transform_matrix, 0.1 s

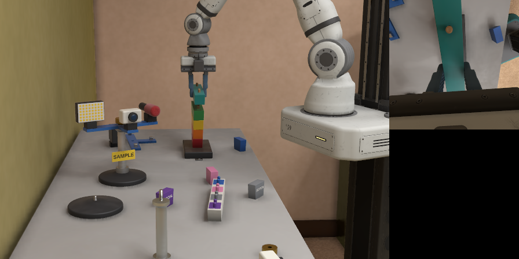R 324 -340 200, -1 0 -100, -92 39 1, 31. Base. Camera 1187 1431 533, -42 -88 -22, -90 43 0
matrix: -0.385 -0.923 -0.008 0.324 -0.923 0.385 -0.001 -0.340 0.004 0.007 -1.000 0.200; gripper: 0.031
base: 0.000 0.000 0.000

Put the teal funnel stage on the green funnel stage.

matrix: -0.385 -0.923 -0.006 0.326 -0.923 0.385 -0.002 -0.341 0.004 0.005 -1.000 0.195; gripper: 0.000
